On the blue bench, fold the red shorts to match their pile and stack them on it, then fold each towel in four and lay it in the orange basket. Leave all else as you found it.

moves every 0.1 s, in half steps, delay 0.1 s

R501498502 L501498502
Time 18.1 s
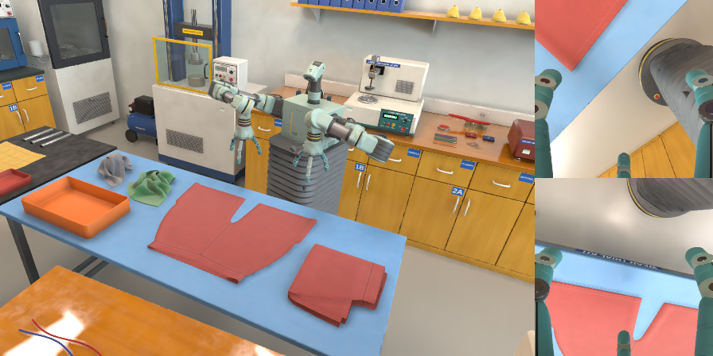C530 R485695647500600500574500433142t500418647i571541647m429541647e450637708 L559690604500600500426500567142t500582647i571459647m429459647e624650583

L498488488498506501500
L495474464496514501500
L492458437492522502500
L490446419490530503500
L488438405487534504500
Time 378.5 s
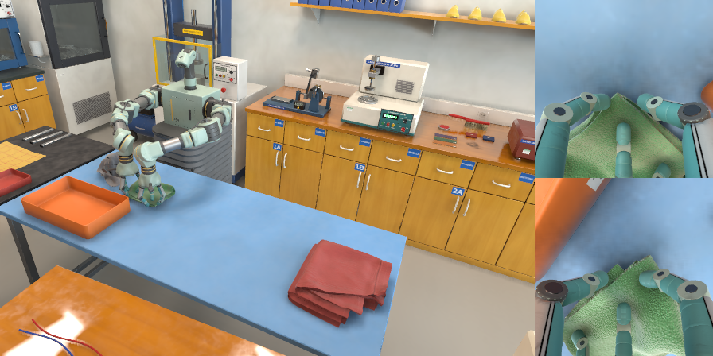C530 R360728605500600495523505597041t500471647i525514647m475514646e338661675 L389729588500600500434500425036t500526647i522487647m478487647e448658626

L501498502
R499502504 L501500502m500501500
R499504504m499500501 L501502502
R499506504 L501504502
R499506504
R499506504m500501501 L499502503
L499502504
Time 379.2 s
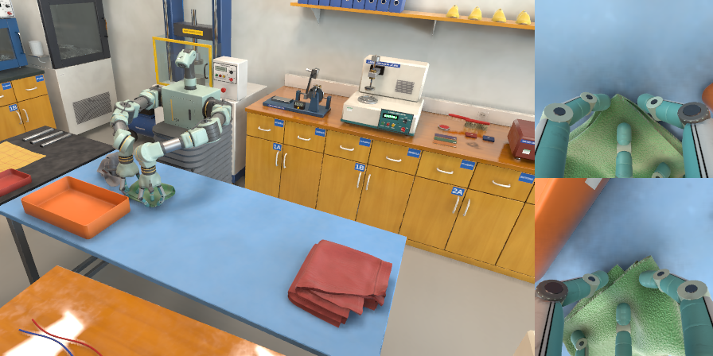C530 R360729605500600495523505597041t500471647i525514646m475514646e338661675 L389730588500600500434500425036t500526647i522487647m477487647e448658625

hold
L499502504
R499502504 L501502502m500499500
L501504502
R499502504
R499502504i501501501
Ri502501501
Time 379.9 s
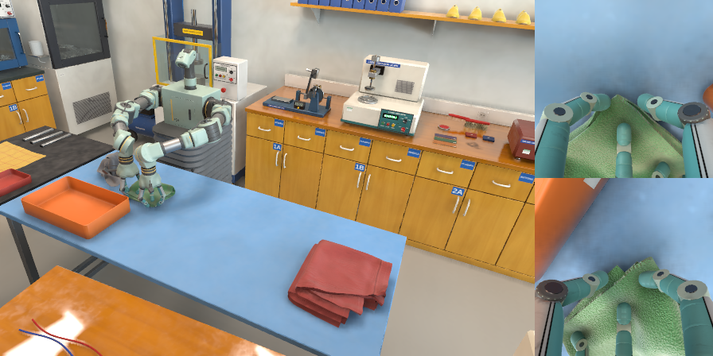C530 R360730605500600495523505597041t500471647i524514646m475514647e339662675 L389730588500600500434500425036t500526647i522487647m477487646e448659625

hold
R499504504m499501500 L499504503m500499501
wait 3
L498494501i501500500
L496492501
Ri503502501m498501501 L493494498498498501500
L491498497m500500501
L491504497
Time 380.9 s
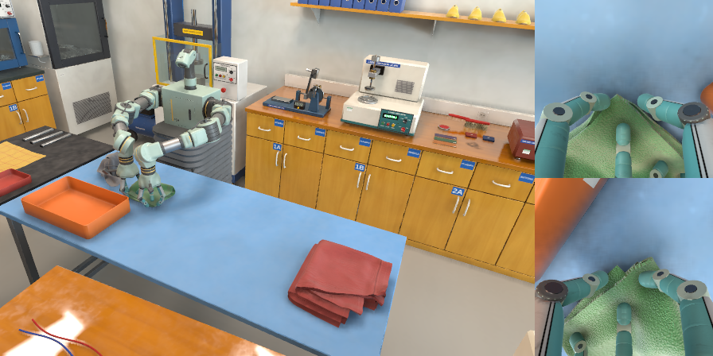C530 R360730605500600495523505597041t500471647i524514646m476514646e339662675 L389730588500600500434500425037t500526647i523487647m478486647e447658625

L493510498m500501501
hold
Lm499502500
L501506502i499500500
Lm498503500
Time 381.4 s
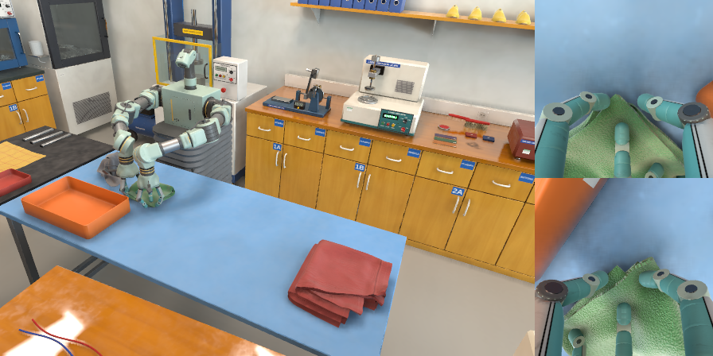C530 R360730605500600495523505597041t500471647i525514646m475514646e339662675 L387730587499600500434500424036t500526647i523487647m479485647e446659626

Ri503502501 Lm497503501
Rm497501501 Lm497503501
hold
Lm497503501
hold
Lm496503501
hold
hold
L501502502
Ri504503501 Lm496501502
L501504502
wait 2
Rt500506500i497498501m503498501 Lt500495500i496503500m503502501
Ri496498500m504498500 L499504503m504502500
Rt500506500i496498500m504498500 Lt500495500i496503500m505502500
Rt500506500i495497500m505497500 L500506500499500498500t500495500i495502500m505502500
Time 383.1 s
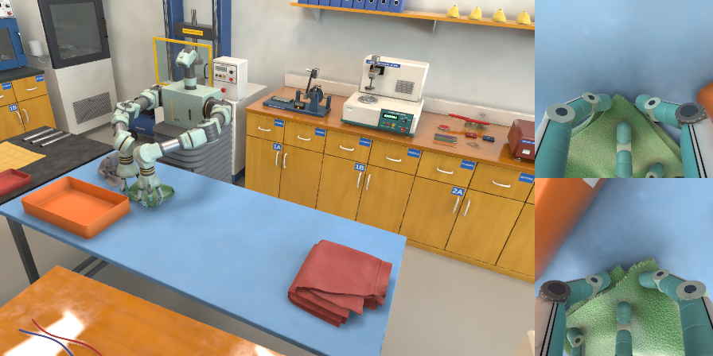C530 R360730605500600495523505597037t500476647i523514647m477513647e339662675 L387730587499600500434500425030t500523647i520489647m479488647e446659626

Rt500506500 Lt500495500i495502500m504503500
R499502503t500506500i496498500m505497500 Lt500495500i495502500m499500500
Rt500506500i495497500m506497500 Lt500495500i495502500
Rt500506500m507497499 Lt500495500i495502500
Rt500506500i495497500m507497499 L501504502t500495500i494503500
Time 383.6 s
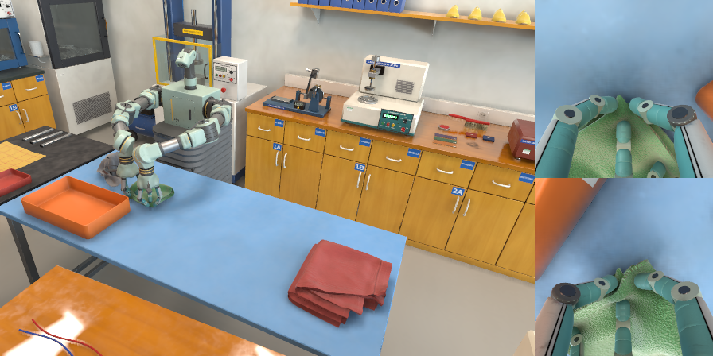C530 R360730605500600495523505597026t500483647i519511647m479511648e339662675 L387730587500600500434500424020t500516647i515492647m481489646e445659626

Rt500507499i494497499m503500498 Lt500495500i494503500
Rt500507499m502500499 Lt500495500i494503500m499499501
Rt500507499i494497499 Lt500495500i494503499
Rt500507499 Lt500494500i493503499
Rt500504498i497498499m504499499 Lt500493499i492504498
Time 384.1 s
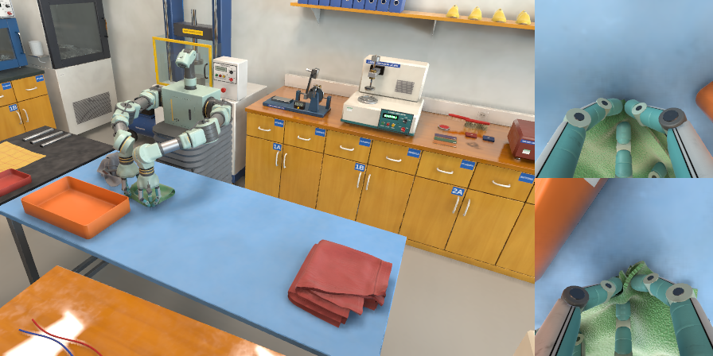C530 R360730605500600495523505597018t500490648i515509647m480511647e339662675 L387730587500600500434500424012t500510647i509495648m481488646e445659626

Rt500516491i482489489m520489490 Lt500492499i496502498
Rt500527481i468481475m534481477 Lt500490494i487508492m507505497
Rt500534474i461477464m540478466 Lt500478486i471518478m523514488
Ri463478466m536481469 Lt500468475i460525461m535521474
Ri464478466m534481470 Lt500466473i458526456m536520471
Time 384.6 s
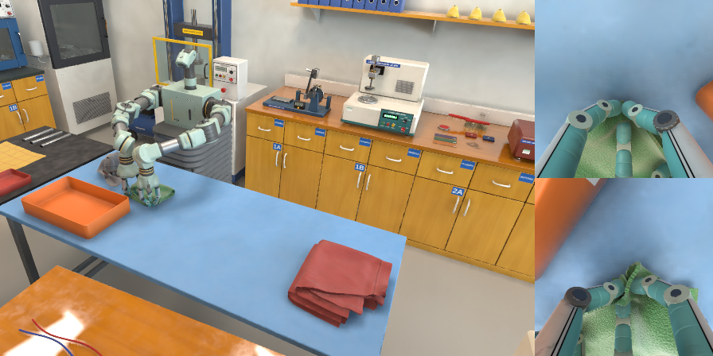C530 R360730605500600495523505597007t500494646i511508646m487506644e339662675 L387731587500600500434500425007t500506648i507493649m483491645e445659626

R496502506t500531476 Lm531515474
R496502506
L504500501
R497504505
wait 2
R497504505 L503502501
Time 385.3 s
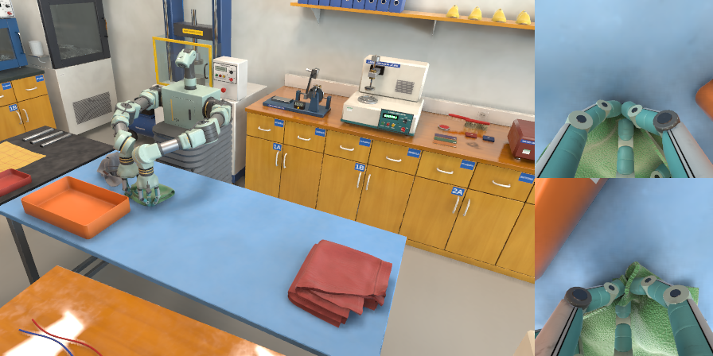C530 R361730605500600495523505597007t500494646i511508646m488506644e339662675 L386731587500600500434500425003t500505647i507493649m488496643e445660626

hold
Lm530514475
R497504505
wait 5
L503500501
hold
hold
hold
R497496505499502498500 L501492504501500502500
R499486504501504497500 L502482506
R499476503501506496500m533482471 L502470508501500504500
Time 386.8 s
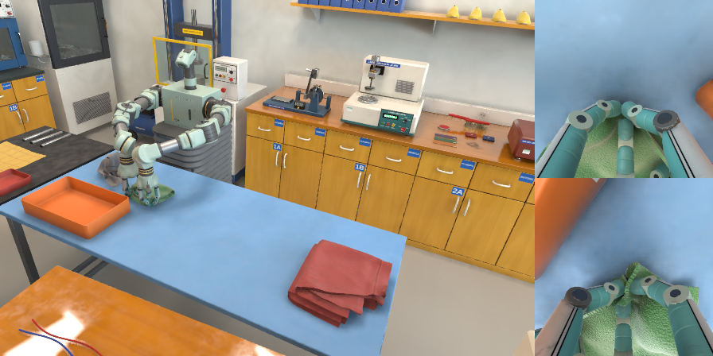C530 R361730605501600495523505597006t500494646i511508646m488506644e340662675 L386731588499600500434500425002t500505647i507493649m488496642e445660626

R499466504503508495500 L503462510502500506500
R498460507500508494500 L504456513t500469475
R499456509500508494500 L505452515501500504500i463526458m530514477
R499454511 L506452517501500504500
R502454512499504496500 L506452517
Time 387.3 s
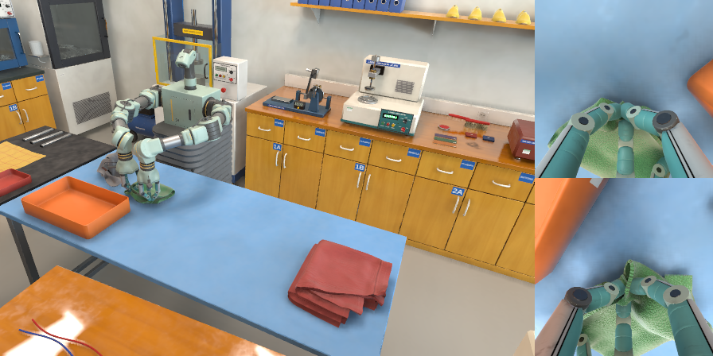C530 R361724605504600495528503596006t500494646i511508646m488506644e339659675 L387724589496600501434499425000t500503646i503494648m488496642e448656626

R503458516499504496500 L508456518503500503500
R505460515501506496500 L508456518
R504462518501506496500 L509460520
R505468515 L506464519501500502500
R502476514 L504476513501500502500
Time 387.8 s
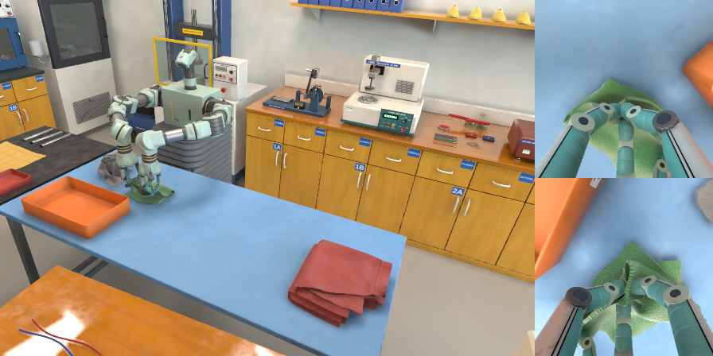C530 R362717606506600495531503595006t500494646i511508646m488506644e336654677 L388716592495600503434498425000t500503646i503493648m488496642e452651626

L503486510
R500494506
hold
hold
hold
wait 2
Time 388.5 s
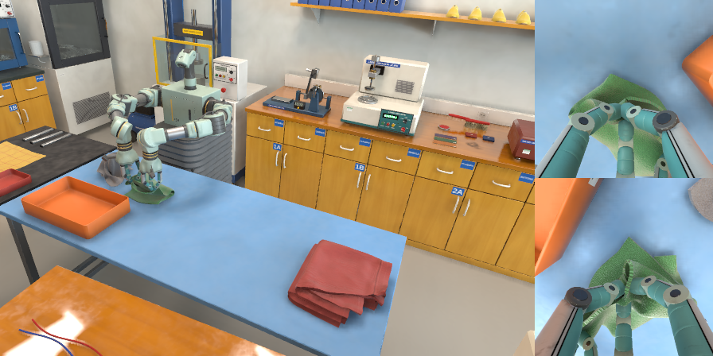C530 R362715607506600495531502595006t500494646i511508646m488506644e335652677 L389714593494600503434498425000t500503646i503493648m488496642e454650627

hold
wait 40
R504484511 L504486511
R509472520 L509474520
R514460529 L516462529
R516454535 L518454534
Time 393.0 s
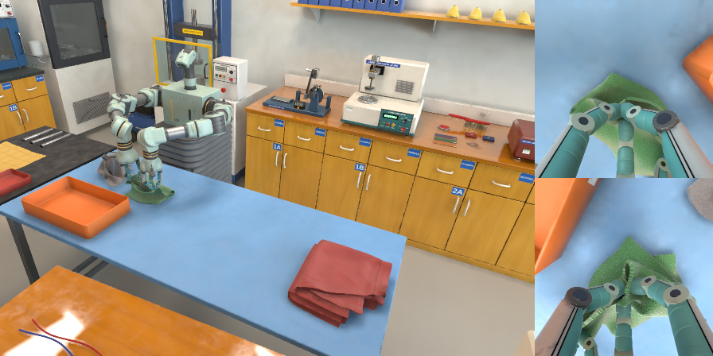C530 R363713608506600495531502595006t500494646i511508646m488506644e334651678 L389713594494600503434498425000t500503646i503493648m488496642e455649627

R518450536 L520450536
R518446536502500499500 L521448537
R519444538 L521446539
R521442539 L521442539
R522440541502500499500 L522440541
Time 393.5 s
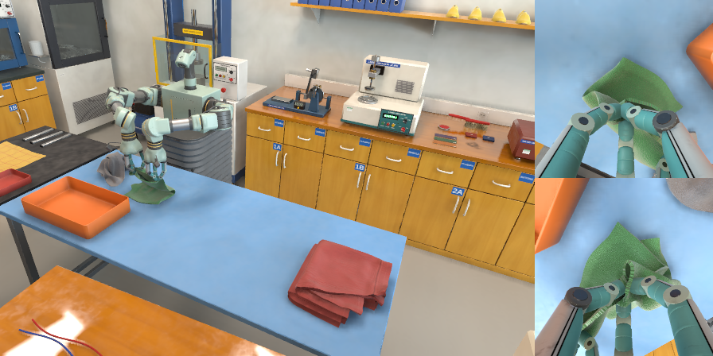C530 R366704614506600496531502595006t500494646i511508646m488506644e331644680 L393704600494600503434498425000t500503646i503493648m487496642e461644628

R522436541 L522438541
R523436543 L523436543
R523434543 L524434543
R523434543 L524432543
R523432543 L524432543
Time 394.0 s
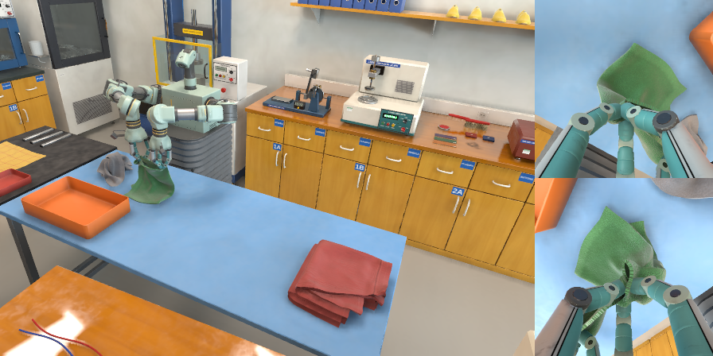C530 R370693621506600496531502595006t500494646i511508646m488506644e329635684 L397693608494600503434498425000t500503646i503493648m487496642e467637631

R523432543 L523432543
R523432543 L522432541
R521434539 L521432539
R521432537 L521432537
R520434536 L520434536
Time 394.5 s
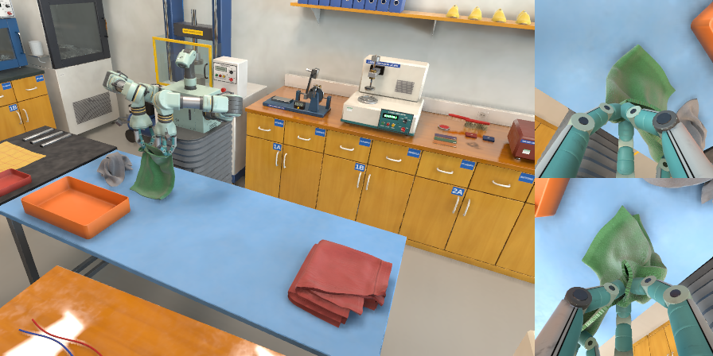C530 R375680629506600496531502595006t500494646i511508646m488506644e329626688 L402680615494600503434498425000t500503646i503493648m487496642e472630635

R518434534 L519434534
R516436530 L518434530
R516436529 L516436529
R515438527 L514438525
R513442525 L514440523
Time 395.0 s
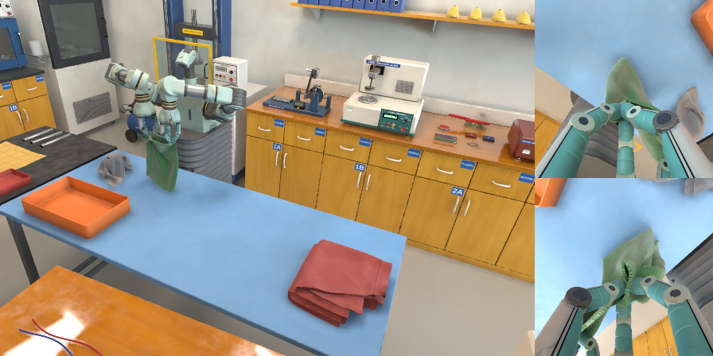C530 R379668634506600496531502595006t500494646i511508646m488506644e331619692 L406668621494600503434498425000t500503646i503493648m487496642e475624639

R512446523 L511444522
R509452520 L511450520
R507464515 L507464515
R503478510
hold
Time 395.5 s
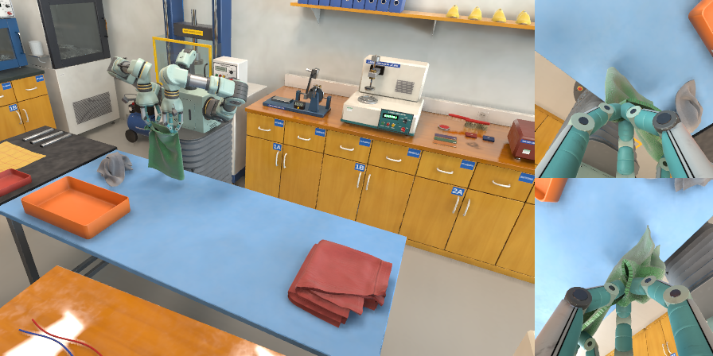C530 R381658638506600496531502595006t500494646i511508646m488506644e334613695 L408658624494600503434498425000t500503646i503493648m487496642e476618643

hold
hold
hold
hold
hold
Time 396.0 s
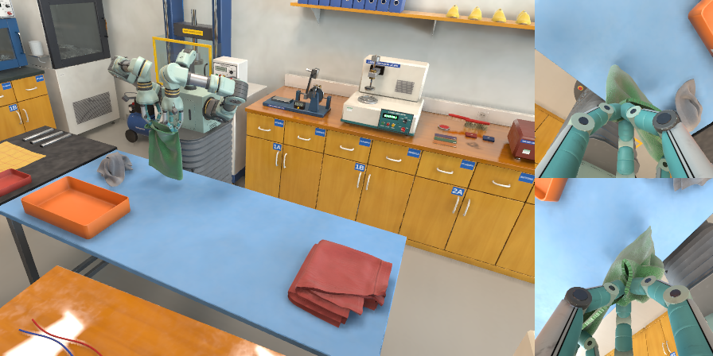C530 R381657638507600496531501595006t500494646i511508646m488506644e335612695 L408657625494600503434498425000t500503646i503493648m487496642e476618643

hold
hold
hold
hold
hold
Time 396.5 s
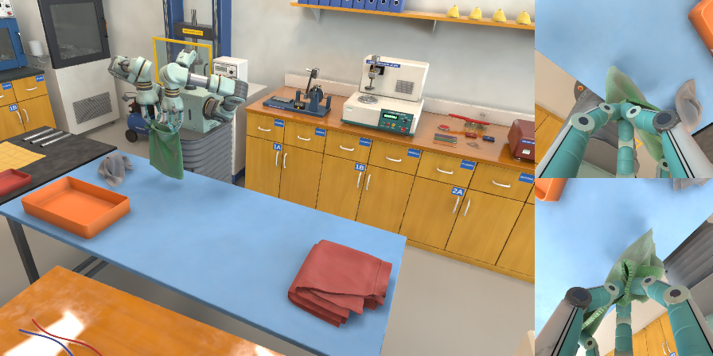C530 R381657638506600496531501595006t500494646i511508646m488506644e335612695 L408657625494600503434498425000t500503646i503493648m487496642e476618643

hold
hold
hold
hold
hold
